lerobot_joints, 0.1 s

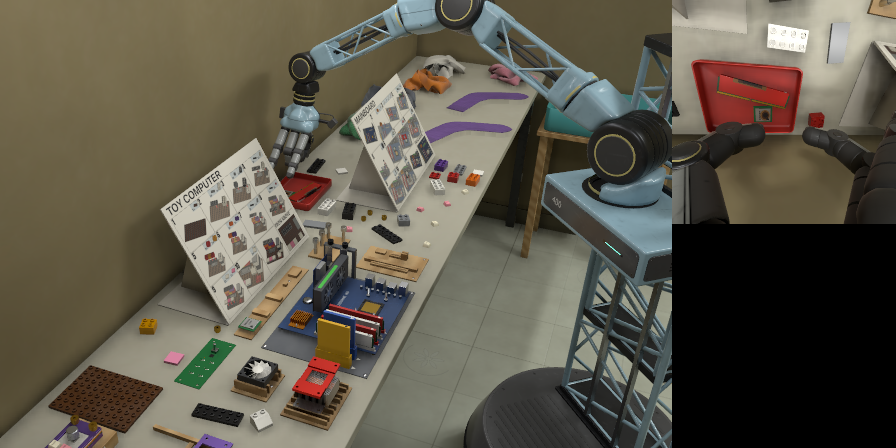R joints 65 61 24 65 -14 55 -98, 618 -668 115, 15 6 -99, 59 79 14, 41, tips 0 -33 158, 30 124 158, 0 31 160, -30 123 159. Torso joints 516. Camera 1098 1171 1015, -27 -82 -50, -95 30 1
{"j1.pos": 64.9, "j2.pos": 60.9, "j3.pos": 23.7, "j4.pos": 64.6, "j5.pos": -14.3, "j6.pos": 55.2, "j7.pos": -98.0, "grip.pos": 27, "thumb_x.pos": 0.0, "thumb_y.pos": -33.4, "thumb_z.pos": 158.1, "index_x.pos": 30.3, "index_y.pos": 124.2, "index_z.pos": 157.6, "middle_x.pos": 0.0, "middle_y.pos": 31.3, "middle_z.pos": 160.5, "ring_x.pos": -30.3, "ring_y.pos": 123.0, "ring_z.pos": 158.6, "t1.pos": 515.6}

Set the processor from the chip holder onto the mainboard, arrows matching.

{"j1.pos": 65.2, "j2.pos": 54.7, "j3.pos": 24.3, "j4.pos": 73.3, "j5.pos": -16.0, "j6.pos": 54.7, "j7.pos": -100.6, "grip.pos": 27, "thumb_x.pos": 0.0, "thumb_y.pos": -34.0, "thumb_z.pos": 158.2, "index_x.pos": 30.3, "index_y.pos": 124.4, "index_z.pos": 157.3, "middle_x.pos": 0.0, "middle_y.pos": 31.4, "middle_z.pos": 160.4, "ring_x.pos": -30.3, "ring_y.pos": 125.0, "ring_z.pos": 157.0, "t1.pos": 515.4}
